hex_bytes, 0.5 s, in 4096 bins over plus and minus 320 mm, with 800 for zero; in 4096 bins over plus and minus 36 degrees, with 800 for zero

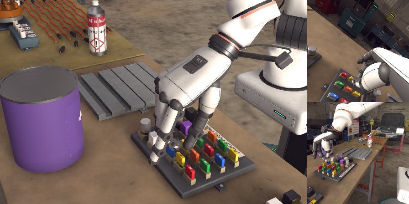R 70 464 605, -6 100 -2, -87 -6 -49, 32, tips 21 55 177, 33 142 179, 9 73 178, -14 57 94, -31 55 85. Base. Camera 532, 1 52 85, 100 -2 0

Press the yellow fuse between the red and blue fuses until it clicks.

800800800800800800CD58058237F47FA7EF8078007E97F7800800800800800800800800800
